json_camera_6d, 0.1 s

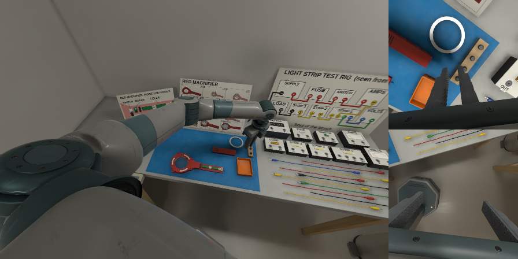R 572 194 261, 0 64 77, 84 42 -35, 128. L 297 88 830, -1 65 76, 85 -39 35, 20. Base. Head 33 50. Camera 756, 0 -64 -77
{"right": {"position": [0.572, 0.194, 0.261], "rotation": [0.548, -0.641, 0.537, 0.837, 0.419, -0.353], "gripper": 0.128}, "left": {"position": [0.297, 0.088, 0.830], "rotation": [-0.522, -0.652, 0.550, 0.853, -0.392, 0.345], "gripper": 0.020}, "base": [0.000, 0.000, 0.000], "head": [0.580, 0.872]}

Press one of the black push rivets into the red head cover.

{"right": {"position": [0.572, 0.193, 0.261], "rotation": [0.548, -0.642, 0.536, 0.837, 0.419, -0.352], "gripper": 0.128}, "left": {"position": [0.324, 0.094, 0.847], "rotation": [-0.462, -0.678, 0.572, 0.887, -0.357, 0.293], "gripper": 0.020}, "base": [0.000, 0.000, 0.000], "head": [0.578, 0.872]}
